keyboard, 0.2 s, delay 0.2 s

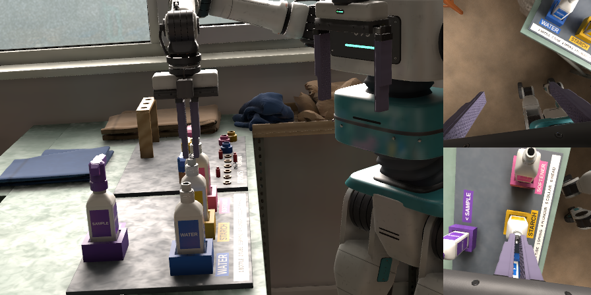R -90 415 1451, 0 100 0, 100 0 -1, 10. L 209 277 1241, 0 100 0, -57 0 82, 128. Base. Camera 610, -2 27 96, 100 6 0

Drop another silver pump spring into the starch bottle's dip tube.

R> d1 z13
